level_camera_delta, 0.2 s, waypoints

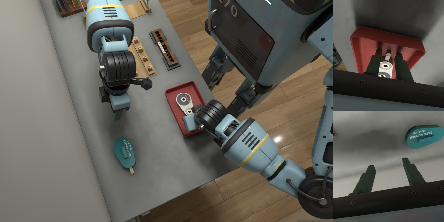R -163 718 321, -24 97 -10, 39 0 -92, 58. L 101 830 324, -13 94 31, -93 -1 -36, 28. Base. Camera 856, 0 92 40, 100 0 0

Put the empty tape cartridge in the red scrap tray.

L500478500 B500500500
